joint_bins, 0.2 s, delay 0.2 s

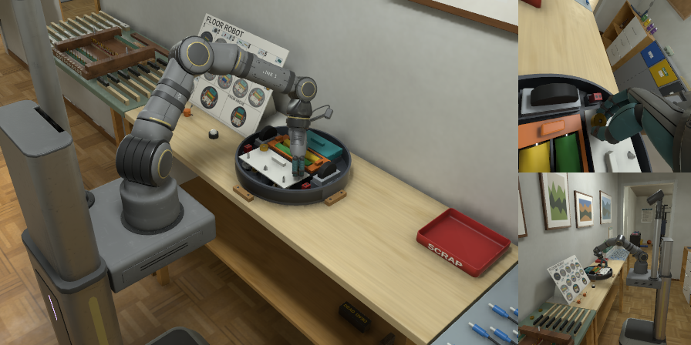R joints -29 47 -46 88 11 76 126, 468 -82 69, 12 9 -99, -77 -62 -15, 18, tips 12 23 104, 21 54 105, 5 53 105. Torso joints 557. Base. Camera -392 -913 922, 53 61 -59, 76 -65 1

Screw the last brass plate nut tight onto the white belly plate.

136 131 126 123 147 138 164 9 128 128 128 128 128 128 128 128 128 128 128 128 128
